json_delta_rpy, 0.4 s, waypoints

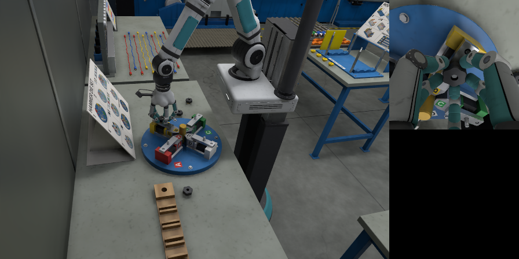R 441 121 107, 0 0 -100, -87 -49 0, 35, tips 0 -26 146, 25 -8 147, 15 20 147, -14 21 146, -24 -8 147. Base. Camera 520 1104 835, -18 -76 -62, -98 16 8

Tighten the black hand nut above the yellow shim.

{"arm": {"position": {"x": -0.1, "y": 0.4, "z": 0.4}, "rotation": {"roll": -0.2, "pitch": -0.3, "yaw": 37.7}, "grip": 0.25, "thumb": {"thumb_x": 0.0, "thumb_y": -2.5, "thumb_z": 0.0}, "index": {"index_x": 1.0, "index_y": -0.8, "index_z": 0.0}, "middle": {"middle_x": 1.9, "middle_y": 1.8, "middle_z": -0.1}, "ring": {"ring_x": -2.4, "ring_y": 2.0, "ring_z": 0.0}, "little": {"little_x": -1.7, "little_y": -0.6, "little_z": 0.0}}, "base": {"forward": 0.2, "left": -0.4, "turn_left": 0.0}}
